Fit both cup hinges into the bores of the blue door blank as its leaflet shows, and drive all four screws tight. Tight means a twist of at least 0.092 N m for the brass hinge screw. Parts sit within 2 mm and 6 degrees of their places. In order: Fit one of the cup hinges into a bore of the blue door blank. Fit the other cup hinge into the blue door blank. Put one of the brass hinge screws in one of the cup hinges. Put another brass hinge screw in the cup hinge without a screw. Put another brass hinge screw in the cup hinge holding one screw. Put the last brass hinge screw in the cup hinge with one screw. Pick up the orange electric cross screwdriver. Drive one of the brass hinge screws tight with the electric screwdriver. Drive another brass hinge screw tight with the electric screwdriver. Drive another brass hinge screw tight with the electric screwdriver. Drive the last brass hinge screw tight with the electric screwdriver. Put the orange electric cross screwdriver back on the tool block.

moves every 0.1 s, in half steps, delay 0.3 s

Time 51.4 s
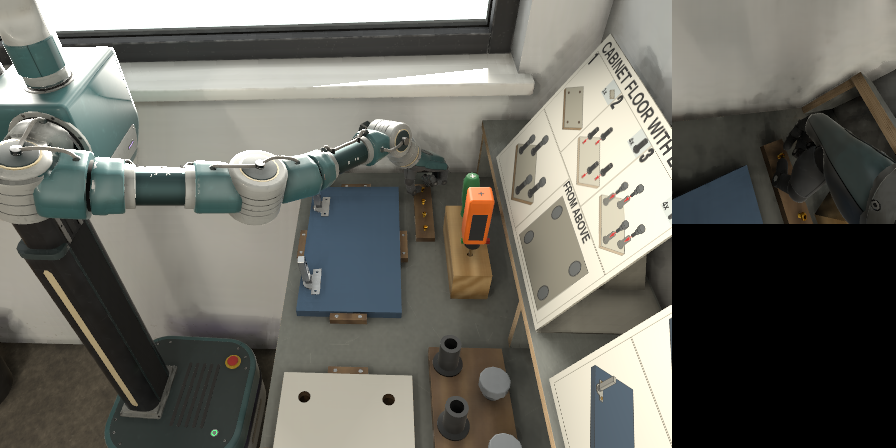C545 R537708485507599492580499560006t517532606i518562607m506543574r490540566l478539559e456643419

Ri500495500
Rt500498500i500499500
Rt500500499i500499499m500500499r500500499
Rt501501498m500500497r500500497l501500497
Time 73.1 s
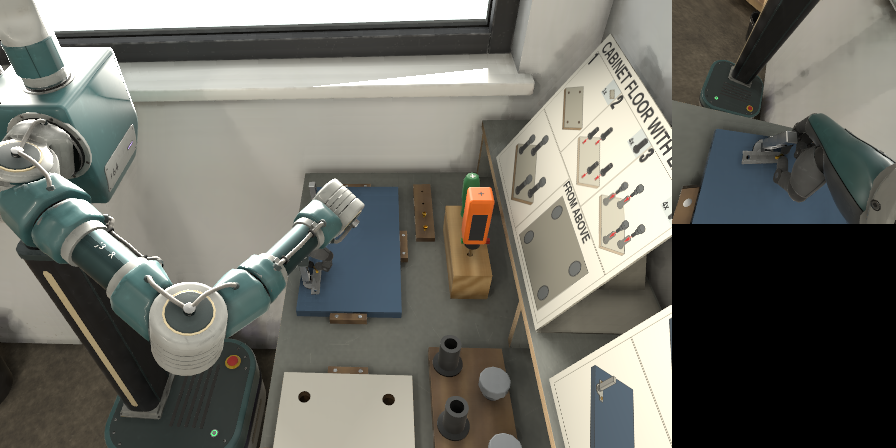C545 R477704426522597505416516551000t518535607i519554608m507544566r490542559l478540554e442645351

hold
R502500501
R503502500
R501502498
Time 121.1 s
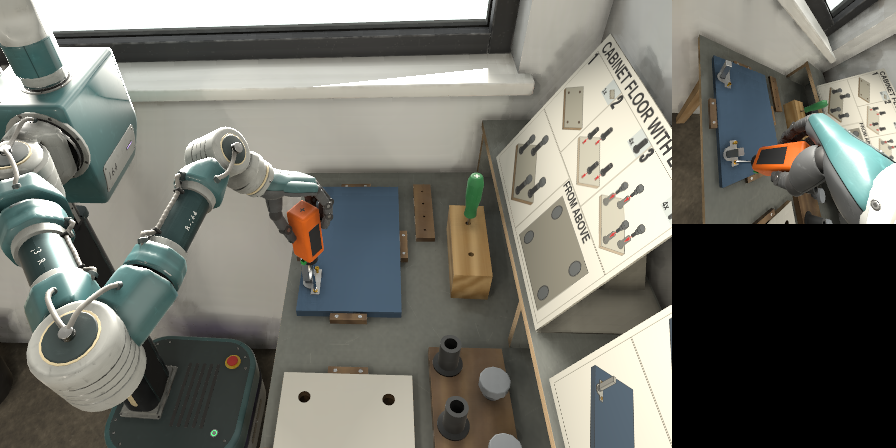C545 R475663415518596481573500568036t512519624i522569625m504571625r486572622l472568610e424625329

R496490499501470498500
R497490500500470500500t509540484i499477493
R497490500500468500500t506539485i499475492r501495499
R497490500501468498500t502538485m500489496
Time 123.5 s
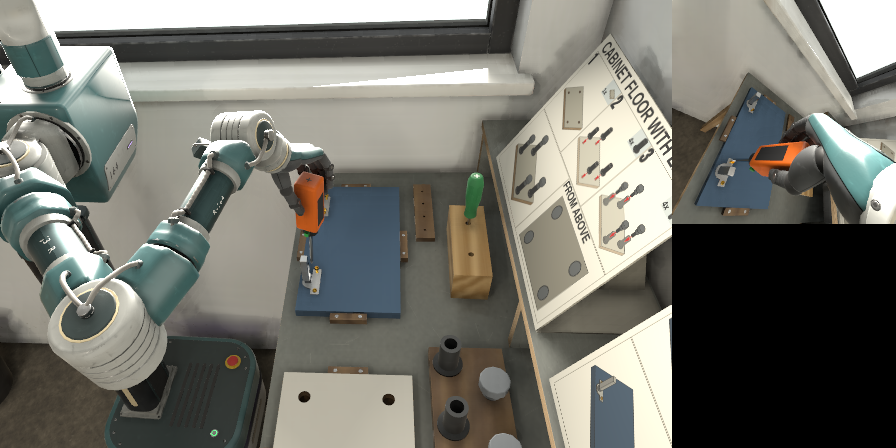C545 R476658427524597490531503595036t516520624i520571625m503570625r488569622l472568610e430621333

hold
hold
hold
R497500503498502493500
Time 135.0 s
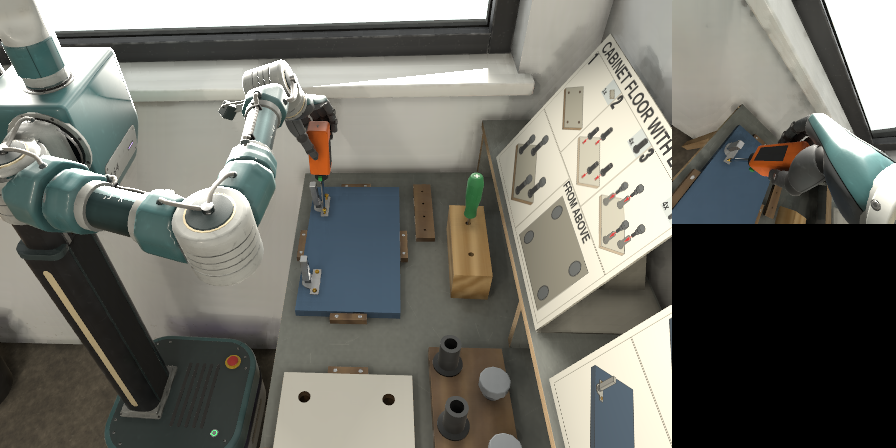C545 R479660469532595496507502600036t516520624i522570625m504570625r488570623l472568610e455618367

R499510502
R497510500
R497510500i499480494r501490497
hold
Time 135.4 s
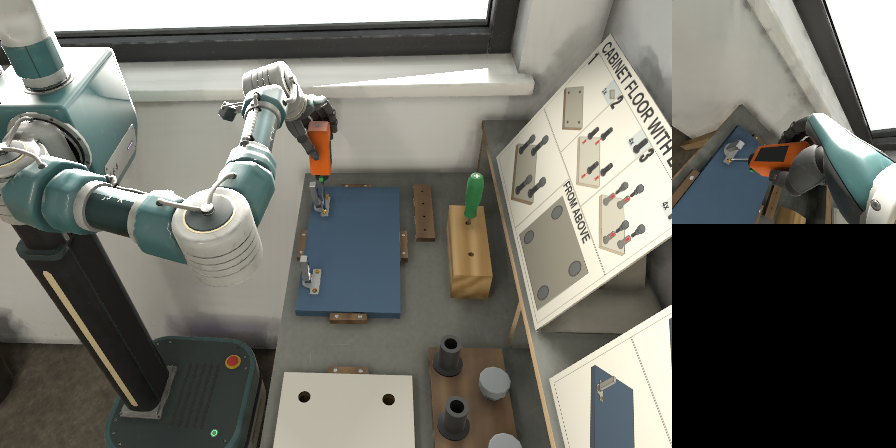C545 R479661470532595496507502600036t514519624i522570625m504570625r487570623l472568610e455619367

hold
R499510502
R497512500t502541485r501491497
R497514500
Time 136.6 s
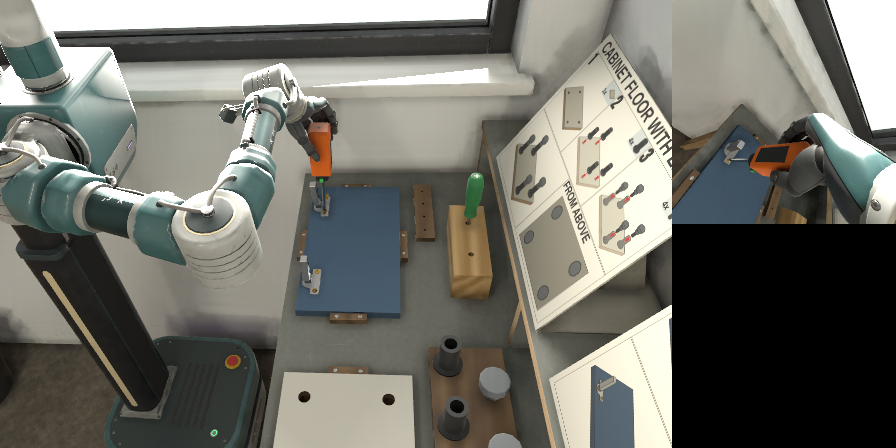C545 R479662470532595496507502600036t514519624i522570625m504571625r488571622l472568610e455619367

R499516502
hold
R498516499
hold
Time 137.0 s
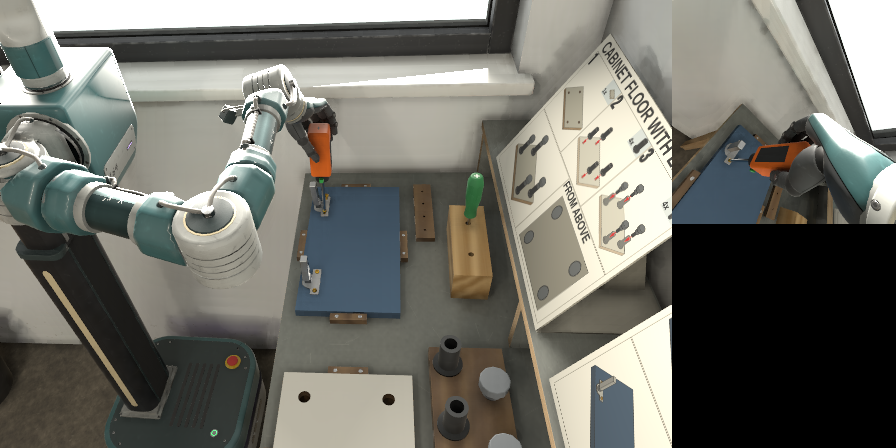C545 R479662470532595496507502600036t514519624i522570625m504571625r488571622l472568610e455620367

R497516500t505541485
R497516500
hold
hold
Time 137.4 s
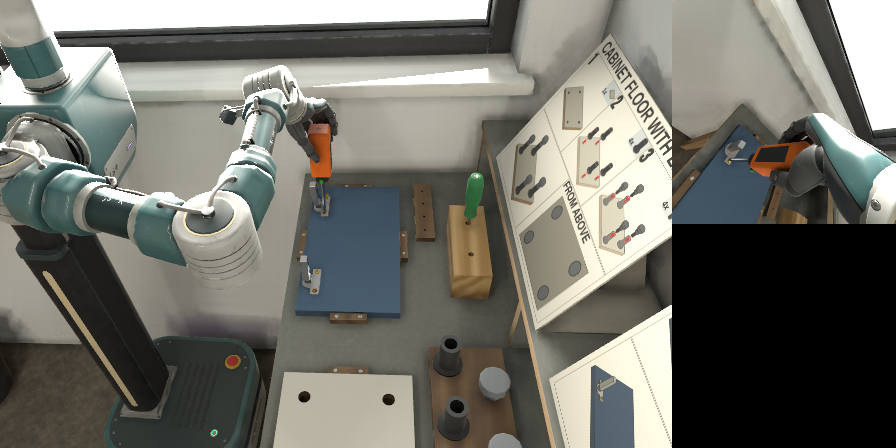C545 R479662470532595496507502600036t514519624i522570625m504571625r488571622l472568610e455620367

hold
hold
hold
R499510502
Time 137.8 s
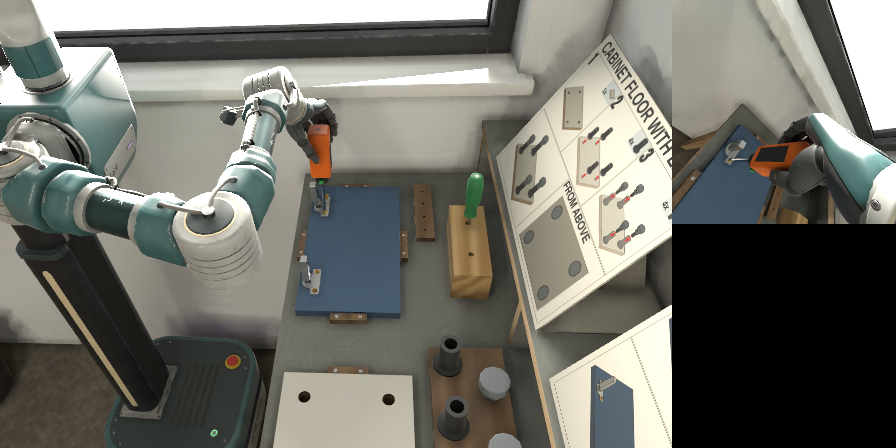C545 R479663470532595496507502600036t515519624i522570625m504570625r488571622l472568610e455620367

hold
hold
hold
hold
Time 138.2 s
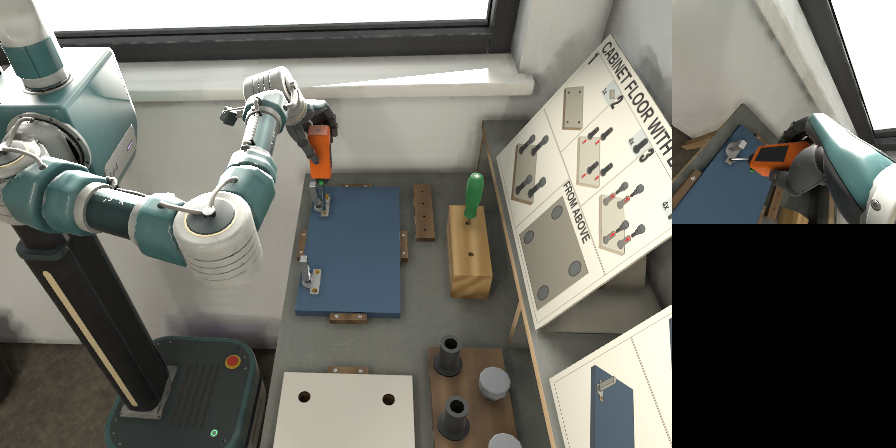C545 R479663470532595496507502600036t515519624i522570625m504570625r488570622l472568610e455620367

hold
hold
hold
hold
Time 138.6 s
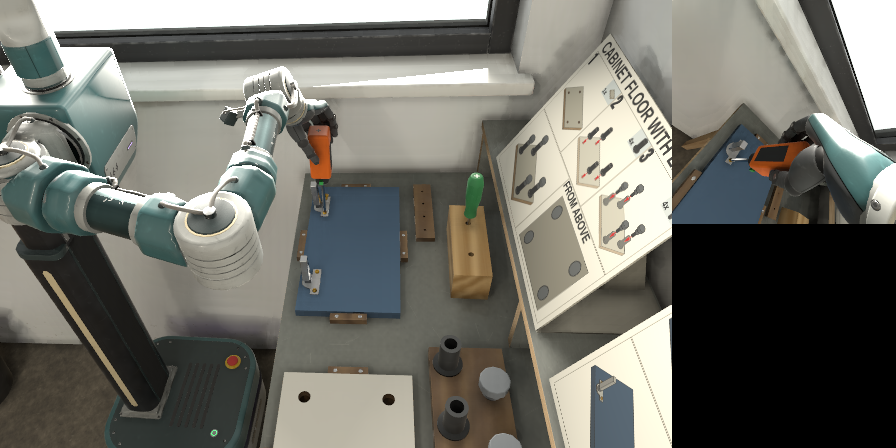C545 R479663470532595496507502600036t515519624i522570625m504570625r488570622l472568610e455620367

hold
R497504500t505541485i498479493
R497502500
hold
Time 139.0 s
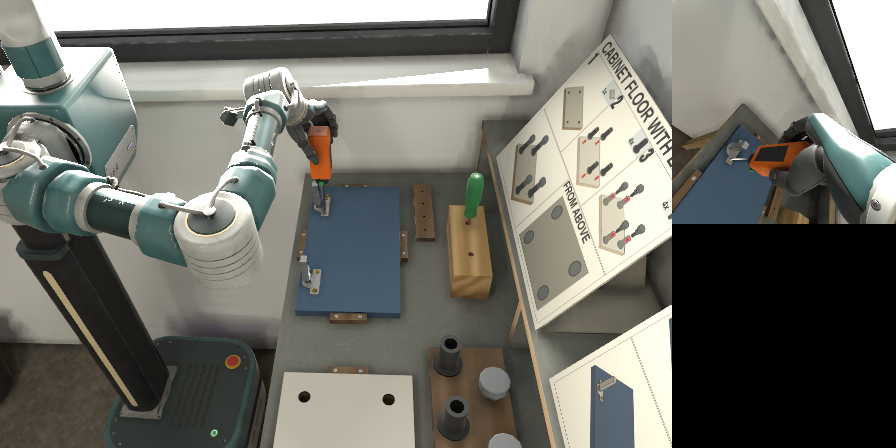C545 R479663470532595496507502600036t516519624i522570625m504570625r488570622l472568610e455620367

hold
hold
hold
hold
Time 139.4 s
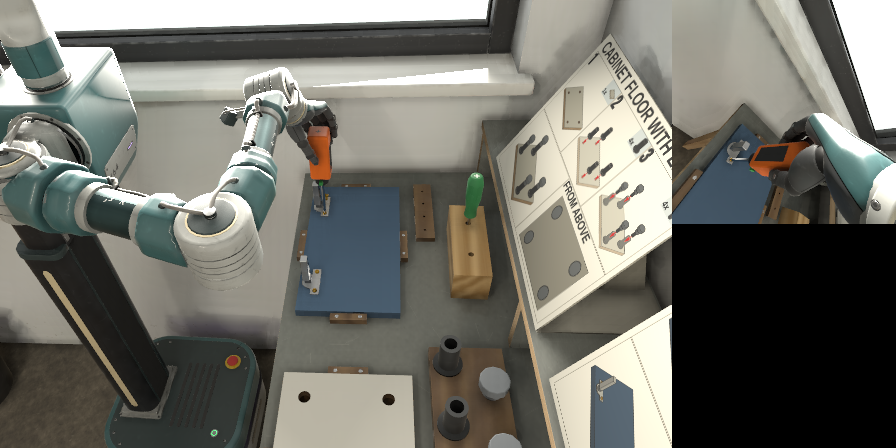C545 R478663469532595495507502600036t516519624i520570625m504570625r488570622l472568610e455620367

hold
hold
R500504503
hold
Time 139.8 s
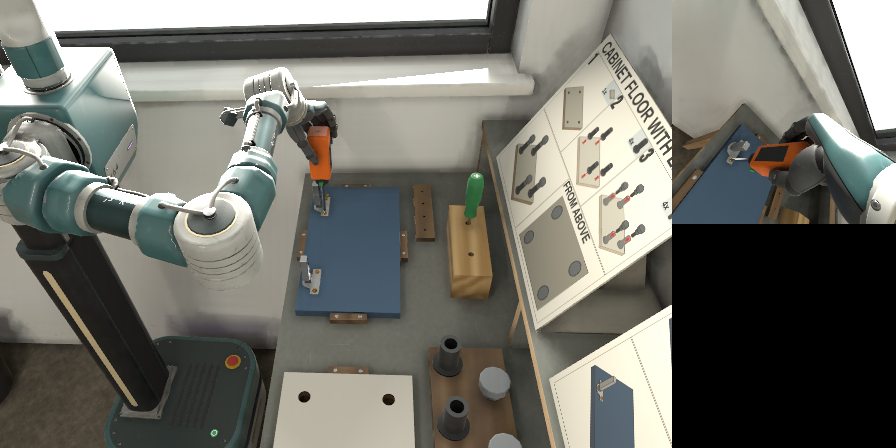C545 R478663469532595496507502600036t516519624i520570625m504570625r488570622l472568610e455620367

hold
hold
hold
hold
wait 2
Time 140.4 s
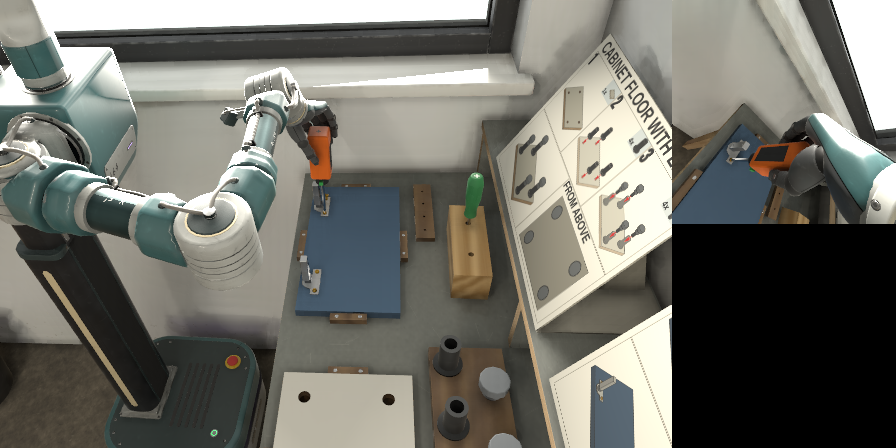C545 R479663469532595496507502600036t516519624i520570625m504570625r488570622l472568610e455620367

R499504502i500480495r500493498
hold
Rt511543484i500483495m500490497r500493498
R502504501498506499500t514544484i499485495
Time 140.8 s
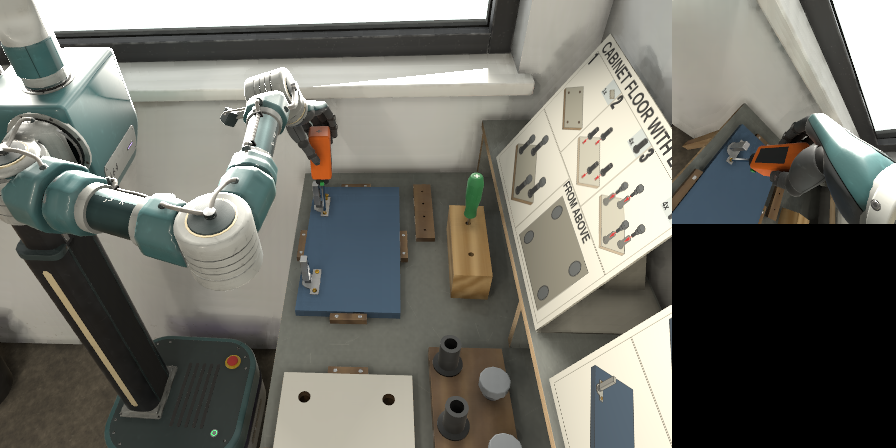C545 R478664469532595496506502600036t512519624i520569624m504570624r488571622l472568610e455620367

hold
Rt516544483
hold
hold
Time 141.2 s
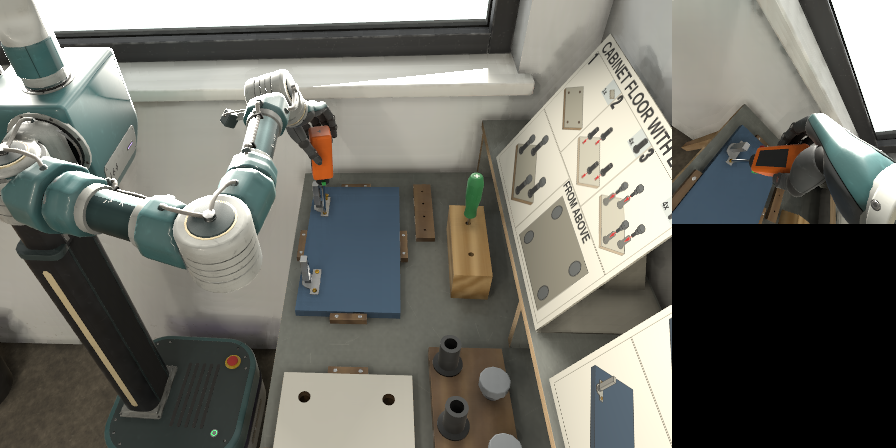C545 R478664470532595497506501600036t508518624i521567624m505570624r487572621l472568610e455621367

R499500502t517544483r501493499
R499496502498502499500
R499492502498492499500t518544483
R498488499498482499500
R497488500498476499500
R496488499500474500500t515543483i499481494m499488496r500492498
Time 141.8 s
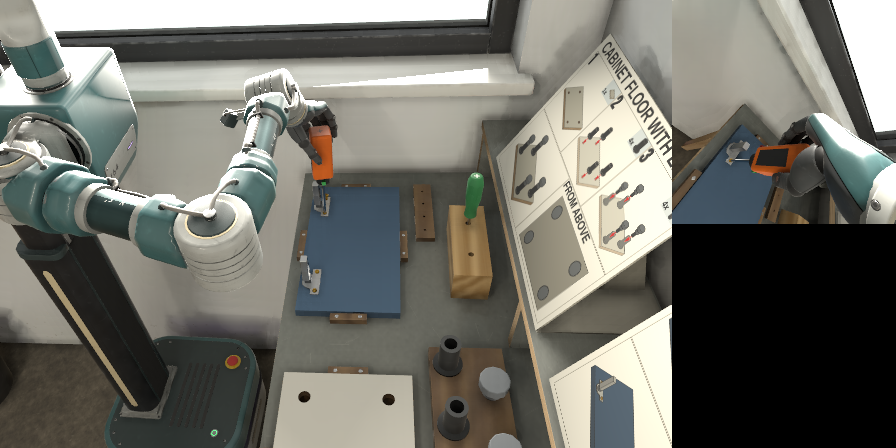C545 R479664470532595497505502600036t510518624i521567624m505571624r488573622l472568610e455621367

R494490500500474500500t512542484e498502496
R494490500501472498500e498504496
R494492500501472498500t507540484i499477493e500508503
R496492499501472498500t504540484e500512500
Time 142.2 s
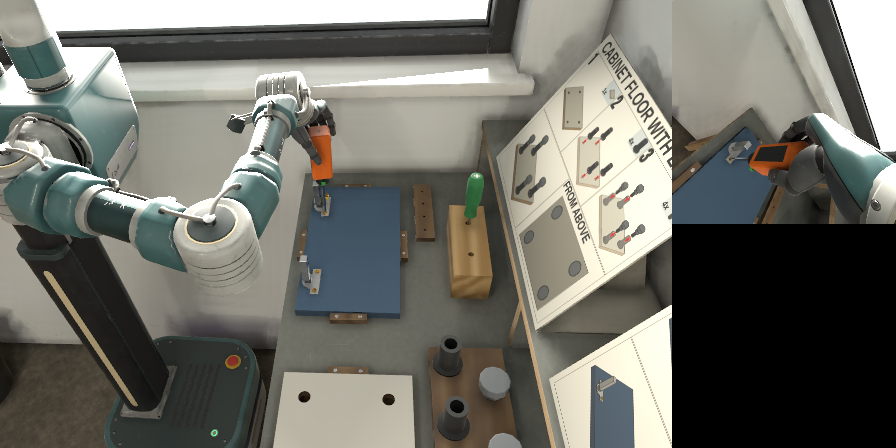C545 R479663469532595502486503599036t518520625i521571625m504571625r488571622l472568610e454622365

R497492500502472501500t501538485i499475492r500496499e502510504
R497492500502472501500t498538486
R497496500500478500500t496537486m501490496
R499500502500486500500t494537486
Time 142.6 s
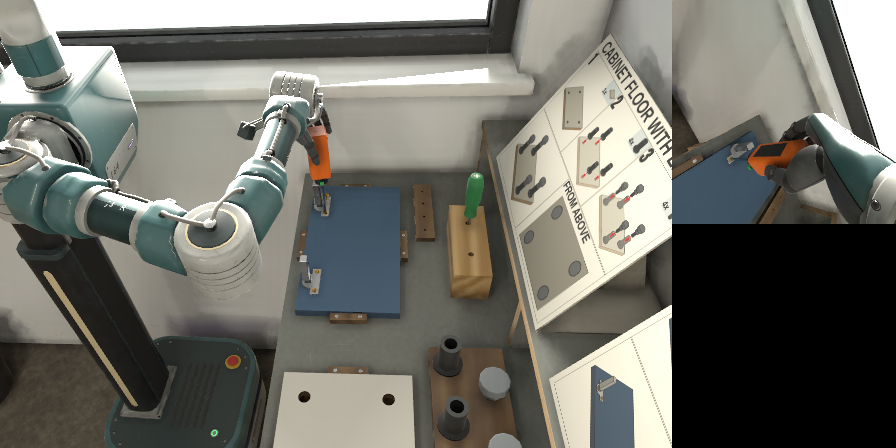C545 R478663469531595508465503594034t525522624i520572626m503570625r487567621l472568610e454623365

R499500502
Rt493537486i502474492r501498500
R497498500500500500500
Rt493537486
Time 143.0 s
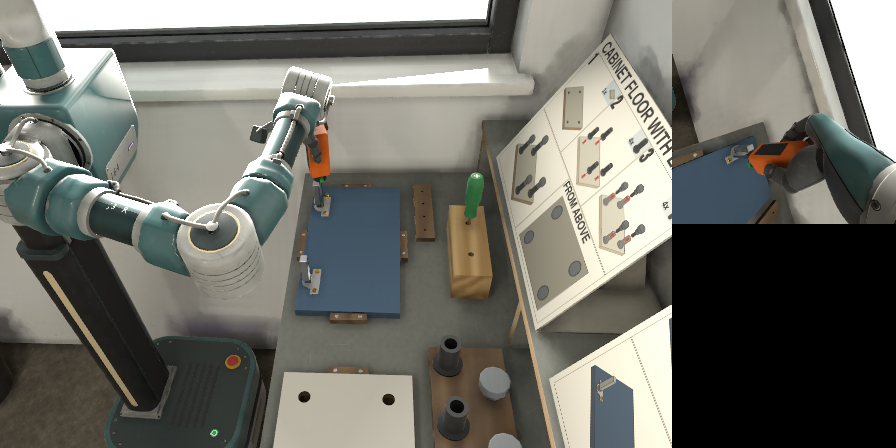C545 R478662469529595514450503587034t525522624i518573625m503569625r487566620l472568610e455625367

hold
R499496502
R502484504500502500500t495538485i500475492m501488496r500494499
R503472505500508500500
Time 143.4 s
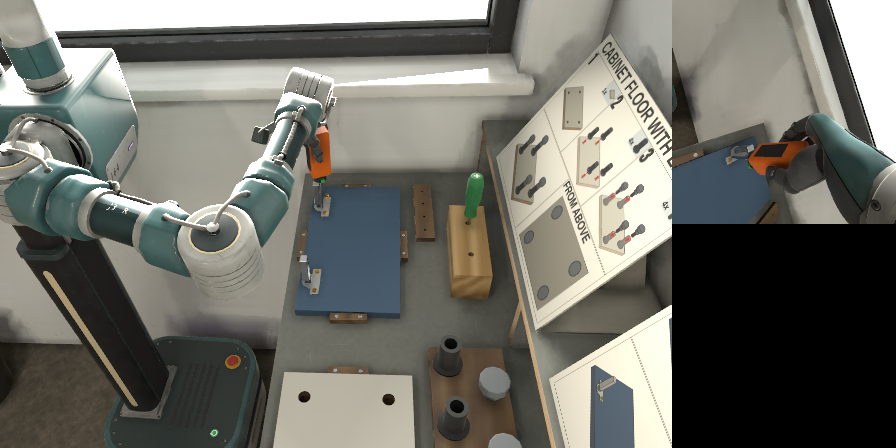C545 R478662468529595514449502586035t522522624i520572626m503570625r488568621l472568610e455625366

R502472510500520500500
R500480516500530497500
R499486520500536497500
R497490524501536498500t496539485e504468511
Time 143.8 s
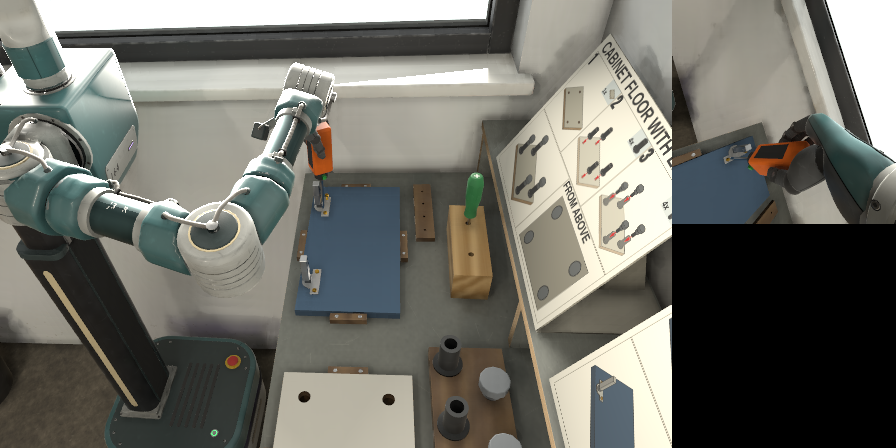C545 R479659469529595514451502587035t519521624i521572625m504571625r487569622l472568610e455624367

R497494524501538498500
R496494526501538498500
R496494526501536498500
R498496527500536500500
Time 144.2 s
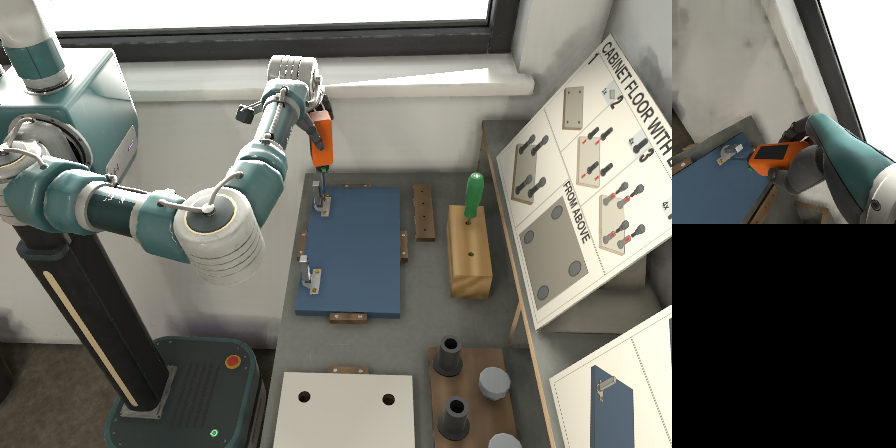C545 R480656472532594507474502596035t518521624i521571625m504571625r487570622l472568610e455618368

R498496527500538500500
R496496526500538497500
R497500524500536497500
R497504521501534498500
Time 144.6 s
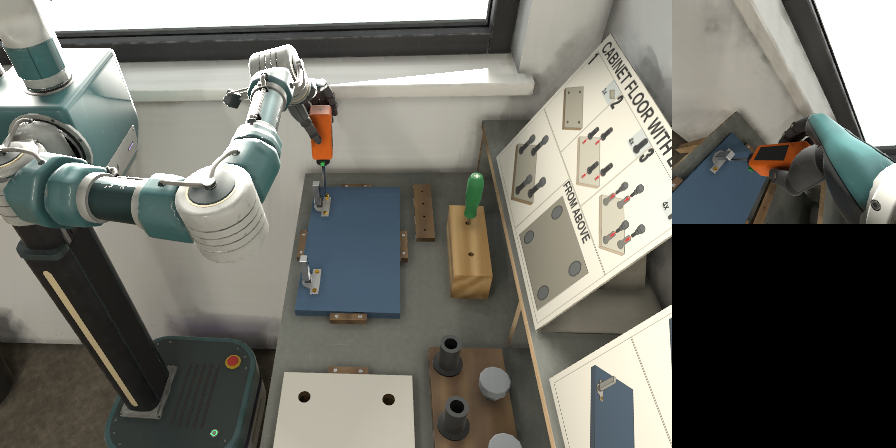C545 R480656477533594498501502600036t516520624i521571625m504571625r487570622l472568610e457613373

R498510514500526500500
R498514509498514499500
hold
R497502500
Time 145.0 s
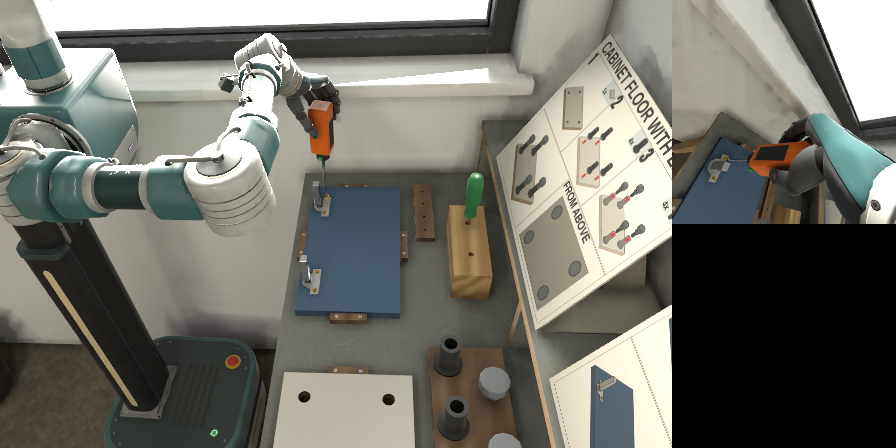C545 R480656481532594490527501596036t516520624i521571625m504571625r487570622l472568610e459610381

hold
Rt498539485i499477492r501491498
hold
hold
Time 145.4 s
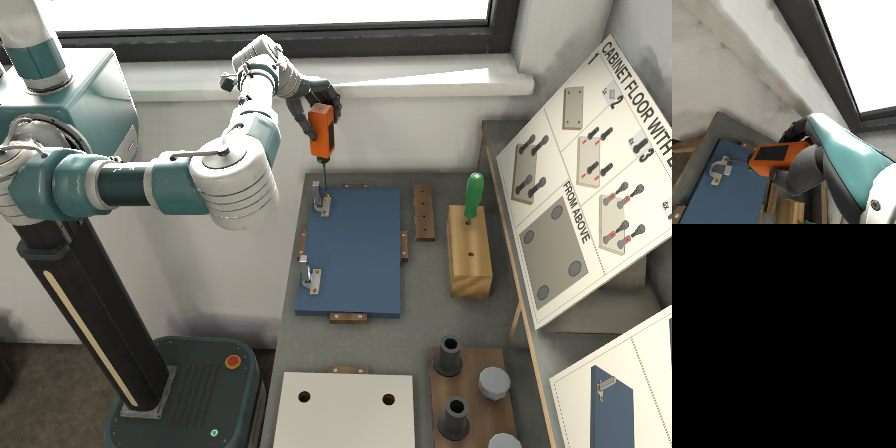C545 R480658482532594487533502594036t516520624i521571625m504571625r487570622l472568610e459610383

hold
R500502503
R502506504
R500506503
R499504502
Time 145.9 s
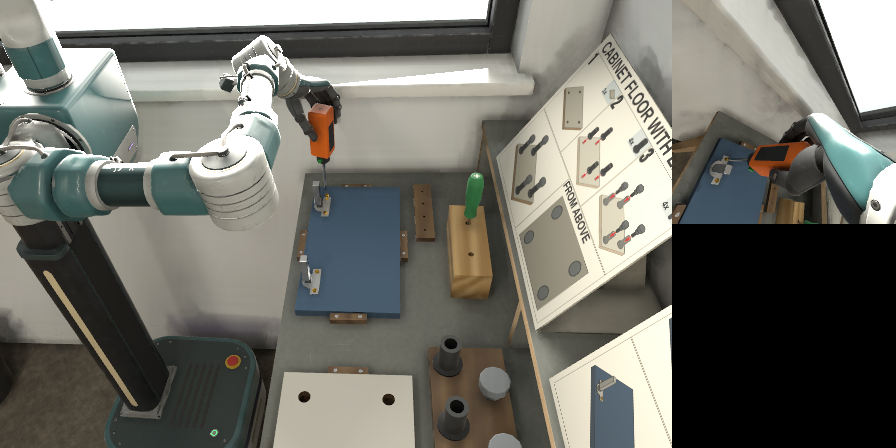C545 R480658482532594487533502594036t515520624i520571625m504571625r487570622l472568610e459610383

R496504502
R496504502
R497504503
R499506502
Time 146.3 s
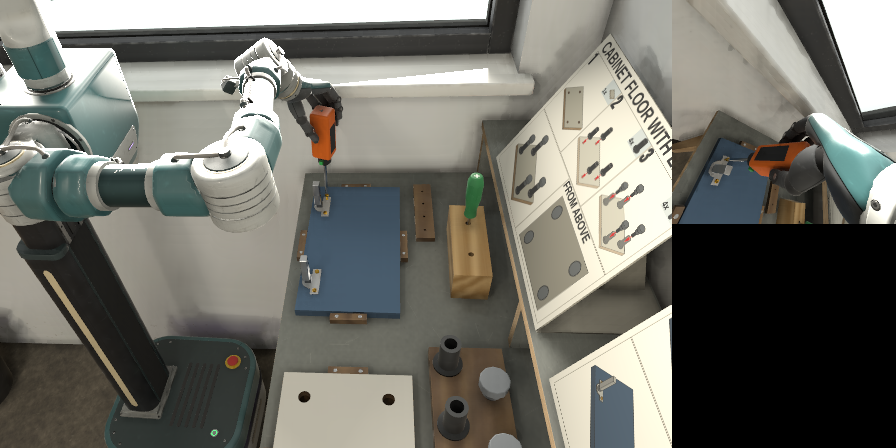C545 R480660482532594487533502594036t515520624i520571625m504571625r487570622l472568610e459611383

R497506500
R497508500
R499510502
R499510502i501479493
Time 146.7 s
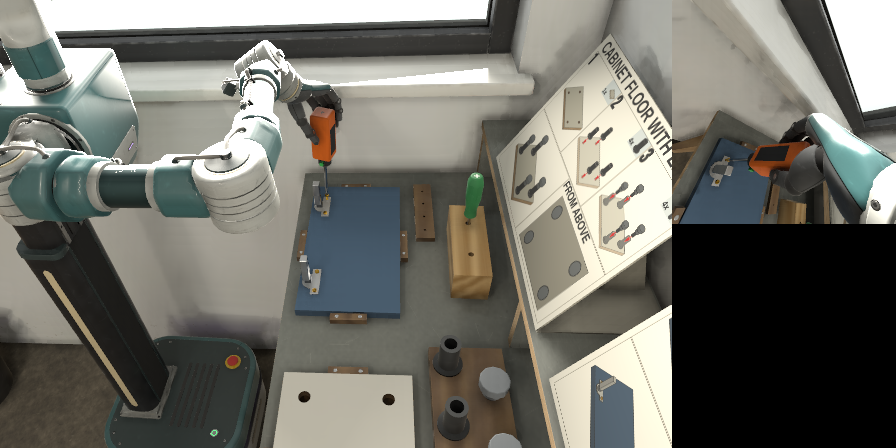C545 R480661482532594487533501594036t515520624i520571625m504571625r487570622l472568610e459612383

hold
hold
hold
R497510500
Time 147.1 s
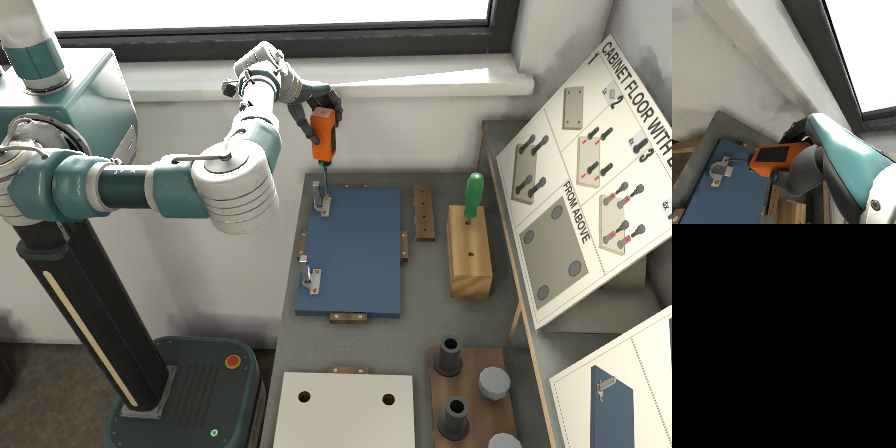C545 R480661482533594488533501594036t513520624i520570625m504571625r487570622l472568610e459612383

R497512500
R497514500
R497514500t502540485i499480494
R497516500
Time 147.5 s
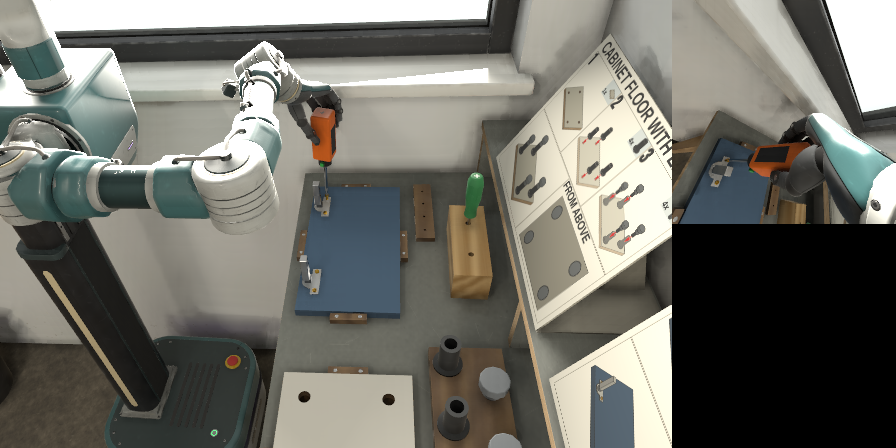C545 R480661482533594488533501594036t513519624i521570625m504571625r487571622l472568610e459612383

hold
R497516500t503540485r501491497
R497516500
R496516499
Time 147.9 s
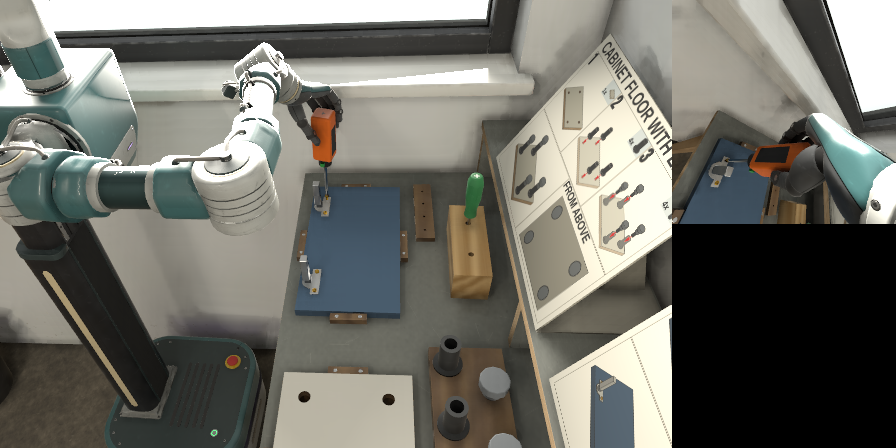C545 R480661482533594488533501594036t513519624i520570625m504571625r487571622l472568610e459613383

R497516500t504541486r501493498
R498516499
R498516499
hold
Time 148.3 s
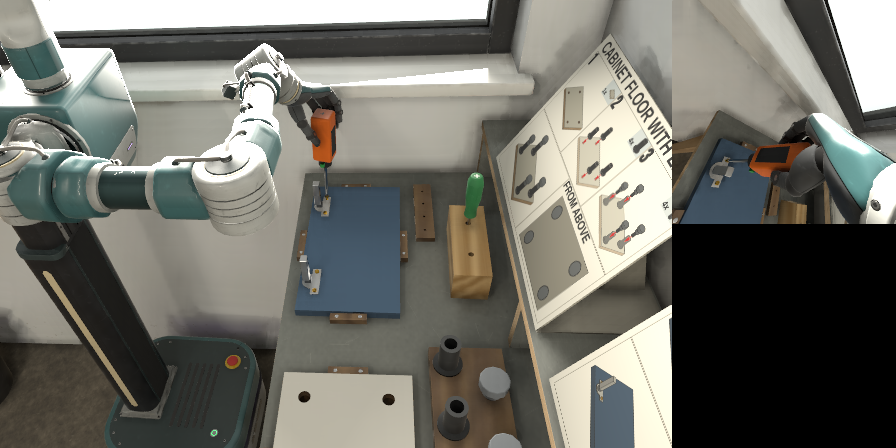C545 R480662482533594488533501594036t513519624i520570625m504570625r487571622l472568610e460613383

R497516500
R497516500t505541485r500494499
hold
hold
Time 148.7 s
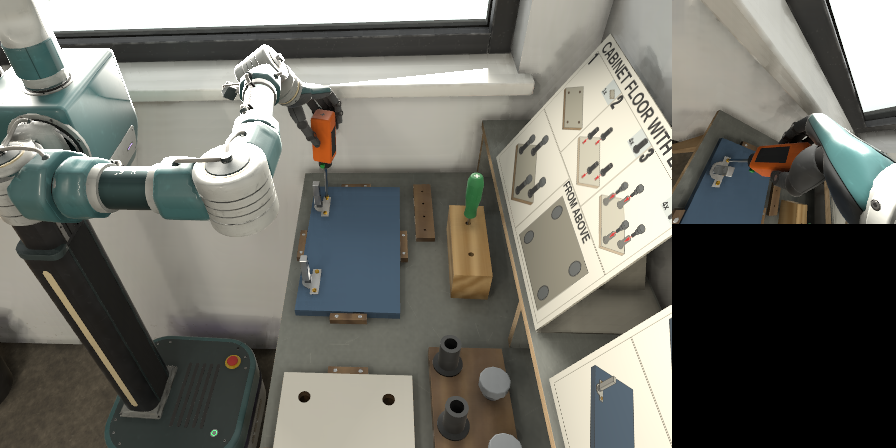C545 R480662482533594488533501594036t513519624i520570625m504570625r487571621l472568610e460613383

hold
hold
hold
Rt506541485r501493498
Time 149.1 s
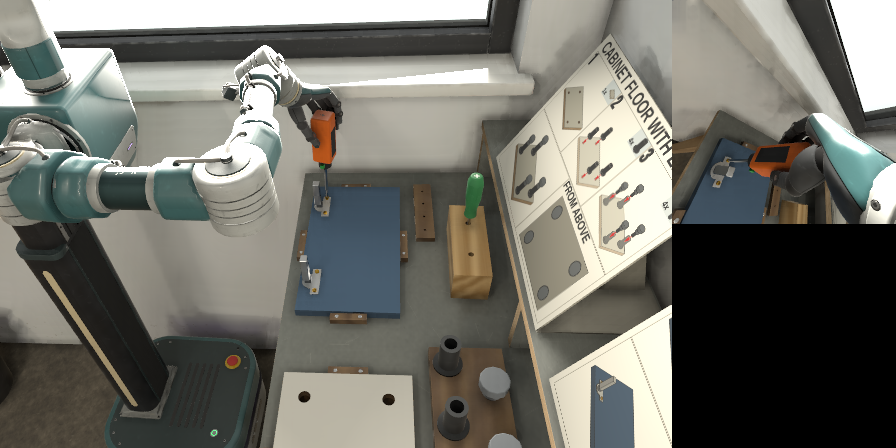C545 R480663482533594488533501594036t513519624i520570625m504571625r487571622l472568610e460613383

hold
hold
hold
hold
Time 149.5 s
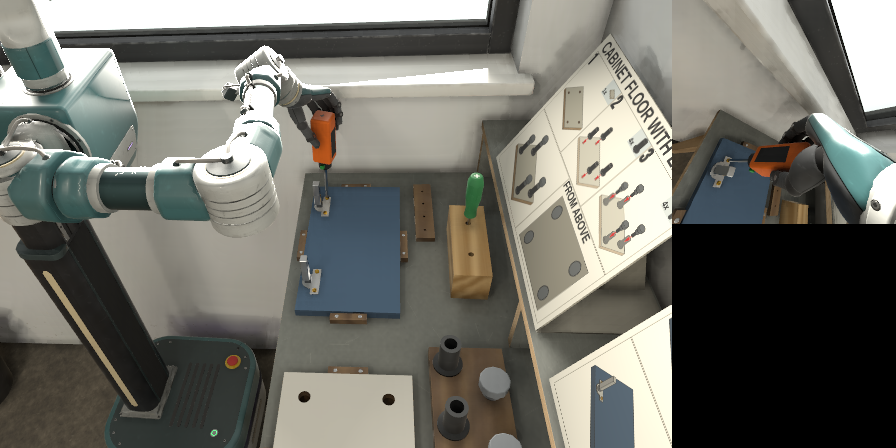C545 R480663482533594488533501594036t514519624i520570625m504570625r487571621l472568610e460614383

Rr500495499
hold
hold
hold
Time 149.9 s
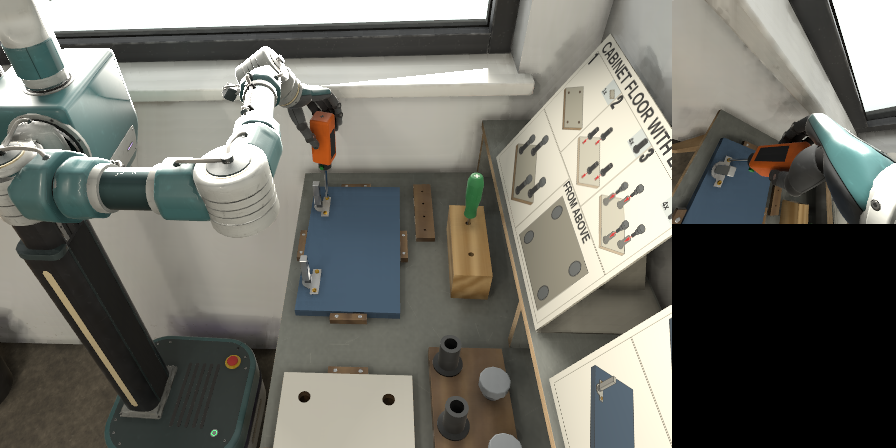C545 R480663482532594487533501594036t515519624i520570625m504570625r487570621l472568610e460614383

hold
hold
R497504500
R499502502
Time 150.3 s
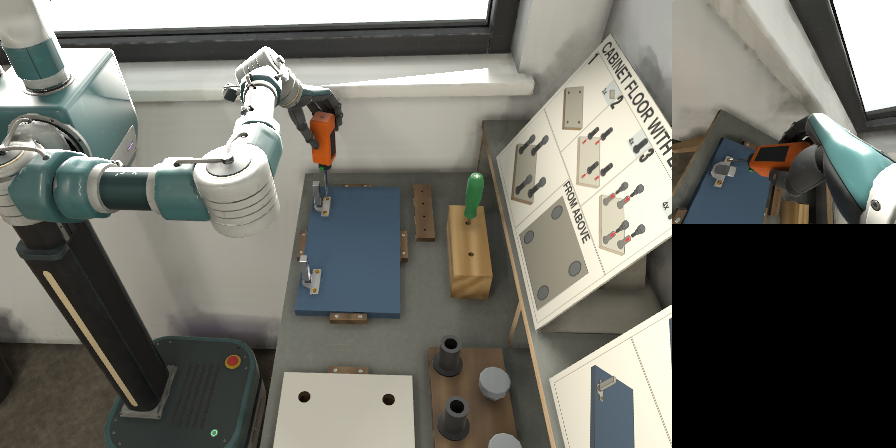C545 R480663482532594487533501594036t515519624i520570625m504570625r487570621l472568610e460614383

R499502502
hold
hold
hold
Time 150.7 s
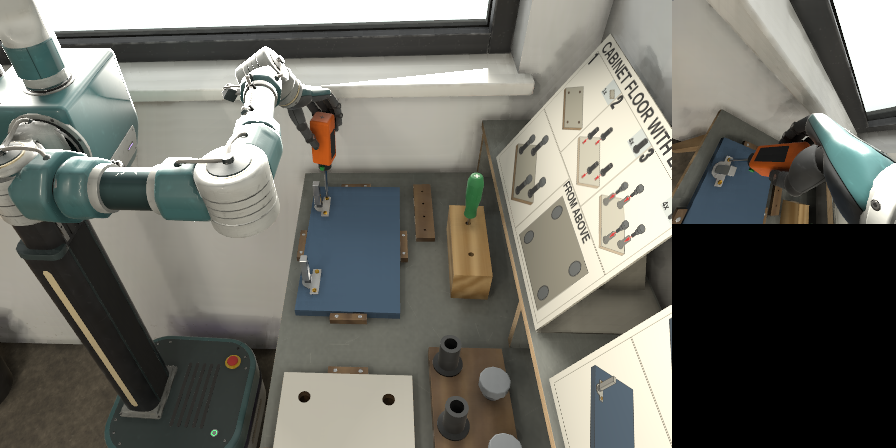C545 R480663482532594487533501595036t515519624i520570625m504570625r487571621l472568610e460614383

hold
hold
hold
R499504502
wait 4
R497506500
hold
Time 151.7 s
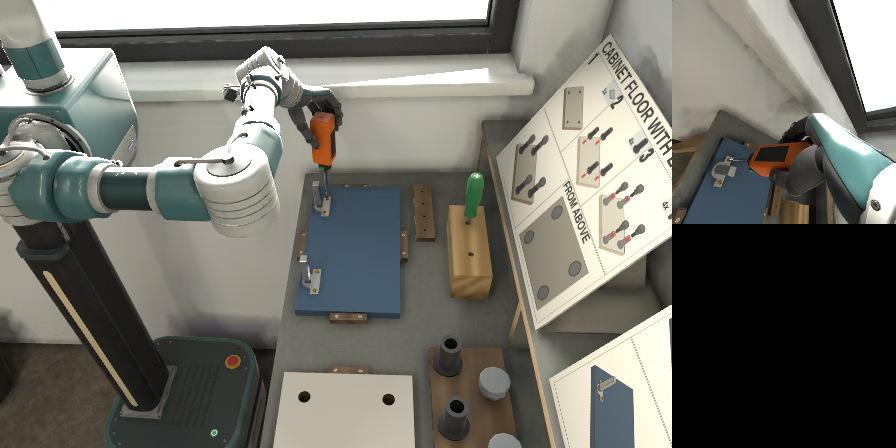C545 R480663482532594487533501595036t515519624i520570625m504570625r487571621l472568610e460614383

Rt510542485i500482495
R500504500t513543485i500484496r501493499
Rt516544484
hold
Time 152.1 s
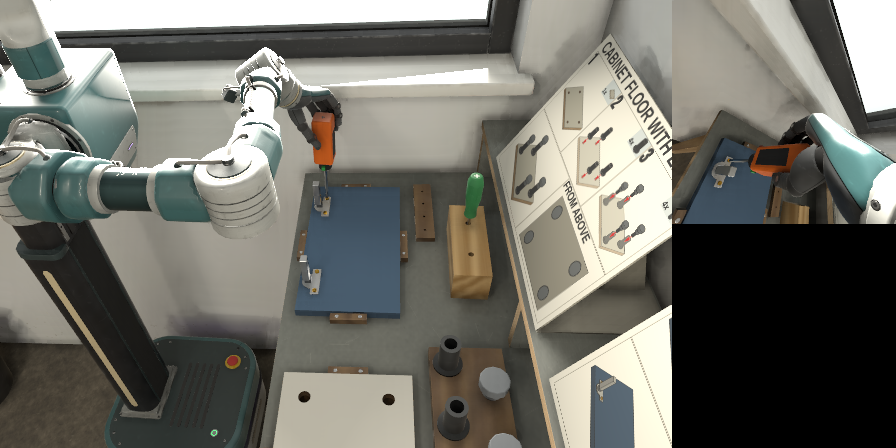C545 R480664482533594488531501595036t509518624i521567624m504570624r487573621l472568610e460614383

Rt517544484
hold
Rt518544483r500493499
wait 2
R500500500t519544483m499488496
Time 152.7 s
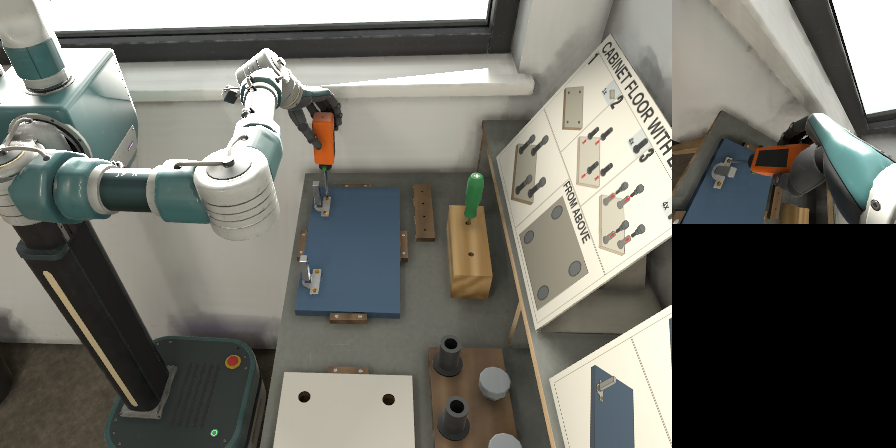C545 R480664482533594489531500595036t509518624i522567624m505571624r487573622l472568610e459614383

R500496500497504500500
R498492499497494500500t519545483i498484495r500493498e498488496
R497488497500480500500e496490483
R497488497500474500500
R494488498501472498500
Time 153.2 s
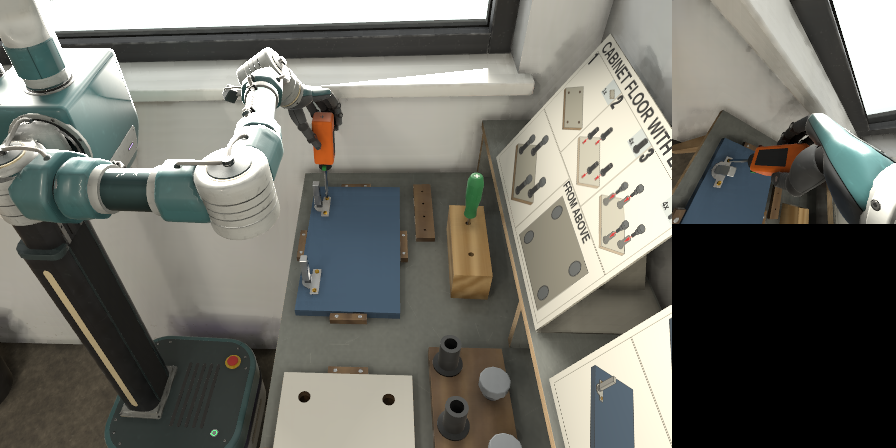C545 R480663482532594489529501596036t511518624i522567625m505571624r487572622l472568610e459614383

R493490499501470498500t513542483i498480494r501494499
R493490502501470498500t510541483i498478493
R494490500501470498500t507539484i498476492r501495499
R494490500501468498500t504539485r501495499
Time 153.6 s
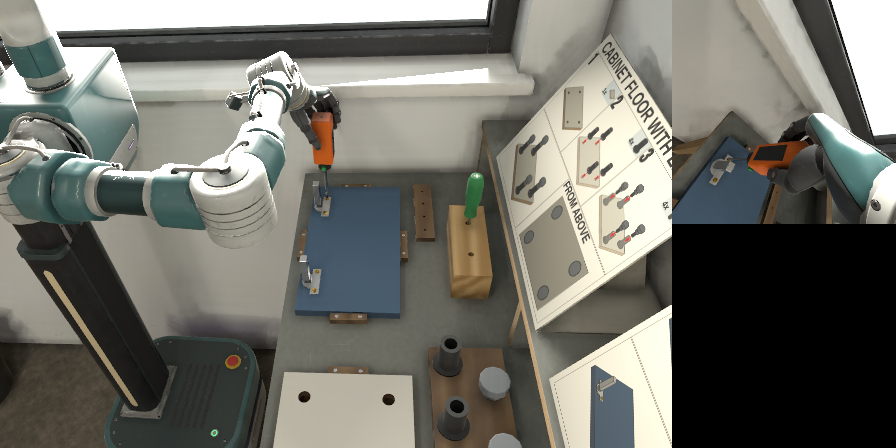C545 R480663481534594496507502600036t520521625i522571626m505571625r486571621l472568610e459614379

R496490499503468500500t501538485
R496490499503470500500t498538486
R496500499500478500500t495537486r500496499
R500502500500488500500t493537486i501474492e500506500
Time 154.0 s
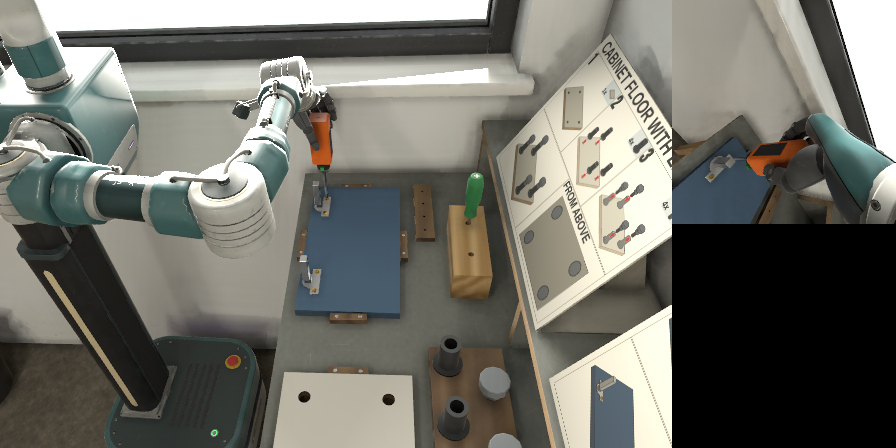C545 R480662481534594504483502598034t527522624i520572626m504569625r487566621l472568610e458616376

R499500502500494500500t492537486
hold
Rt491537486
hold
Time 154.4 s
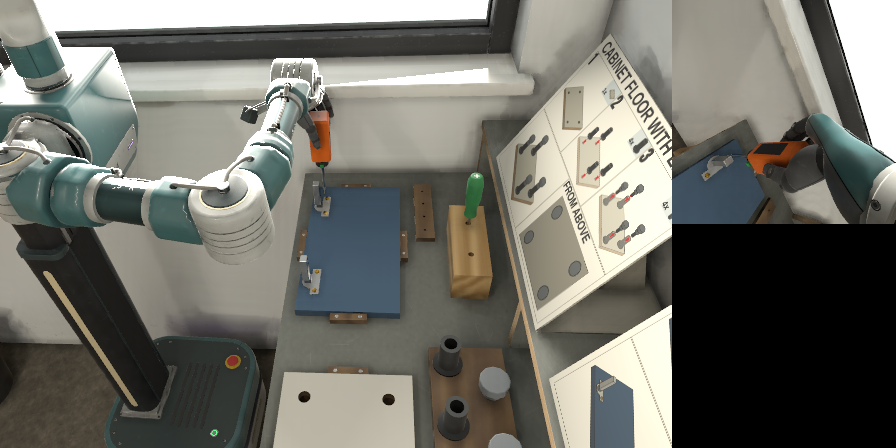C545 R479662481533594509469501595033t527522624i519572626m503569624r487564621l472568610e458618375

Rt490537486r501496499
hold
R499488502500502500500
R500470500500504500500t493539485i501476492
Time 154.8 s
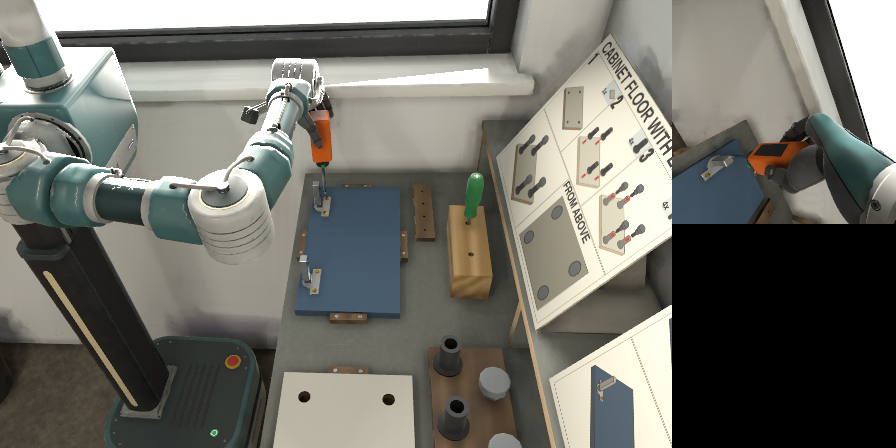C545 R479662481533594510469501595034t524522624i519572626m503569624r487566621l472568610e458618375

R511460491500512500500
R527468481500526500500
R541478472500536500500
R544486467500538500500e492474482
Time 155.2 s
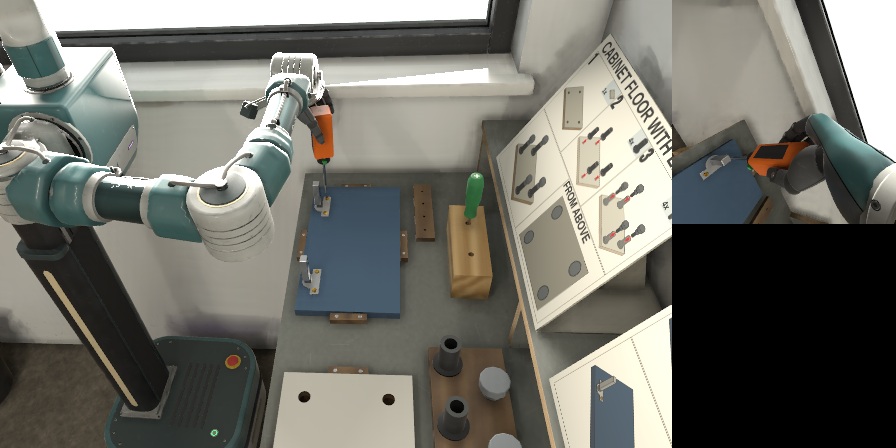C545 R480658481533594509471501596035t519520625i520571625m503570624r487568622l472568610e458617375

R547490464498538499500
R549490465498540499500t496540485i500478493m501489496
R547490467500540500500
R547490467501538498500
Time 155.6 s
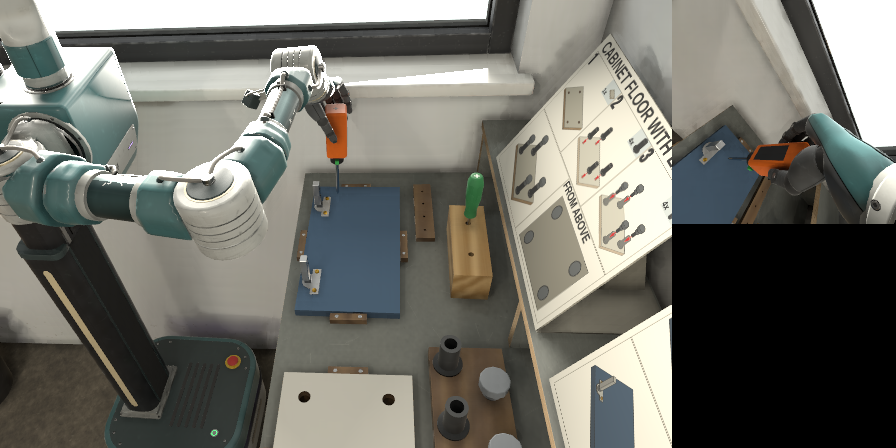C545 R489654474534594500496501600035t517520625i520570625m503570624r487569622l472568610e456611372

R547490467500538497500
R547488467498538499500
R549490468498538499500
R549490468498538499500e499484504
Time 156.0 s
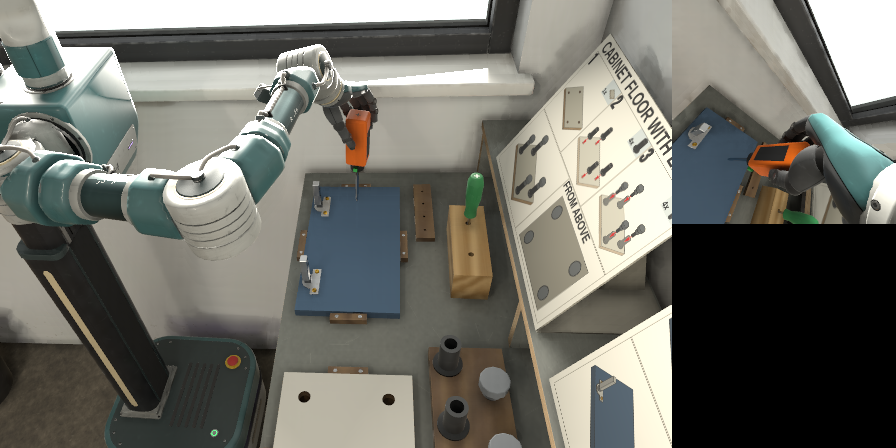C545 R499653466533594491524501597036t516520625i520570625m504570625r487570622l472568610e455608369

R549490465498538499500e501486508
R549488465498538499500e501488508
R549492465498538499500e502490513
R549490465498538499500e502490513
